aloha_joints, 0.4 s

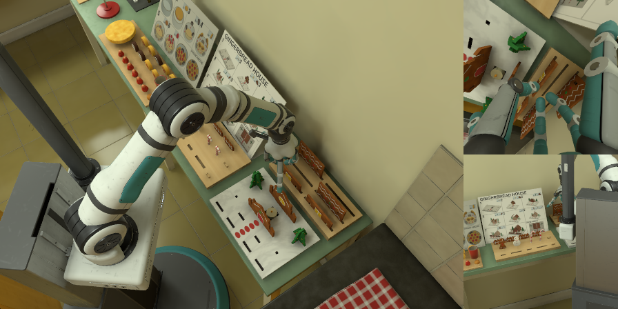R joints -41 45 96 -3 35 27, 503 380 162, 7 2 -100, 96 28 7, 18, tips 0 -17 146, 111 -36 131, 10 14 146, -10 13 146, -112 -37 130. Torso joints 865. Base. Camera 463 -302 1370, -9 50 -86, 99 9 -6
[-0.719, 0.789, 1.669, -0.048, 0.613, 0.477, 0.11, 0.000, -0.017, 0.146, 0.111, -0.036, 0.131, 0.010, 0.014, 0.146, -0.010, 0.013, 0.146, -0.112, -0.037, 0.130, 0.865, 0.000, 0.000, 0.000]

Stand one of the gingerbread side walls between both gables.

[-0.677, 0.969, 1.473, -0.001, 0.688, 0.054, 0.11, 0.000, -0.018, 0.146, 0.113, -0.037, 0.129, 0.010, 0.014, 0.146, -0.010, 0.013, 0.146, -0.112, -0.037, 0.129, 0.866, 0.000, 0.000, 0.000]
